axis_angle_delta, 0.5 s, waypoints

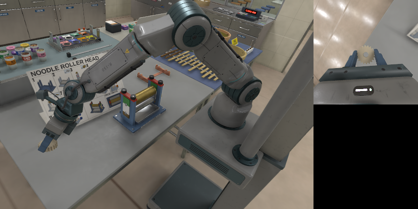R 441 592 180, 24 50 -83, 62 -74 -27, 50. Base. Camera -50 713 717, 44 -64 -63, -76 -64 12

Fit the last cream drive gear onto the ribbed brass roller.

position: 0.3 -11.4 7.0; rotation: 0.41 0.58 -0.71 22.6; gripper: 4.0
base: 0.0 0.0 0.0
